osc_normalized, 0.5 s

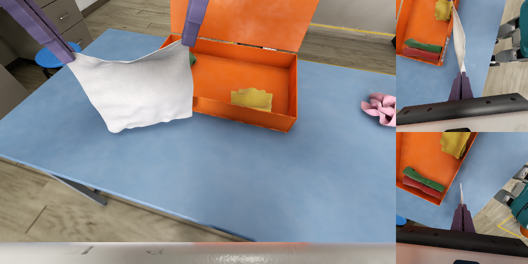R 482 16 281, -3 29 -96, -100 -10 1, 2. L 461 247 261, 3 -25 -97, -99 -10 0, 2. Base. Head 0 55. Camera 142 0 460, 57 0 -82, 0 -100 0

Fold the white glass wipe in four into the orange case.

[0.009, 0.028, -0.029, 0.062, 0.002, -0.009, 1.00, 0.016, 0.045, 0.036, 0.077, 0.018, -0.013, 1.00, 0.000, 0.000, 0.000, 0.000, 0.000]
